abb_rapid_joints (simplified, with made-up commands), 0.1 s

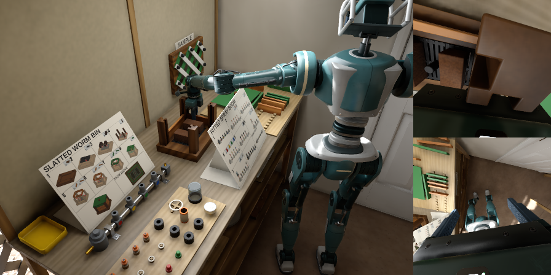R joints 144 25 -112 88 -43 97 -124, 404 -103 1333, 0 0 -100, 0 -100 0, 110. L joints 96 107 -117 77 -87 69 40, 210 687 927, 0 0 -100, 94 -34 0, 11. Torso joints 486. Base. Camera -1196 510 1835, 80 7 -59, 7 -100 -1
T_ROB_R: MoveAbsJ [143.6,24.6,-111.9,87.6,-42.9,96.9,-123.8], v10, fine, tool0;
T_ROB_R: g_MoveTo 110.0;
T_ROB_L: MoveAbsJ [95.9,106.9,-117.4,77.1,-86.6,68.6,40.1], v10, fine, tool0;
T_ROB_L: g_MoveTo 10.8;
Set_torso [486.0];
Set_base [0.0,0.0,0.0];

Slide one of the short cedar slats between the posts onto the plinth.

T_ROB_L: MoveAbsJ [95.8,106.5,-118.2,76.7,-86.1,67.7,40.0], v40, fine, tool0;
T_ROB_L: g_MoveTo 0.0;
Set_base [0.2,0.0,0.0];
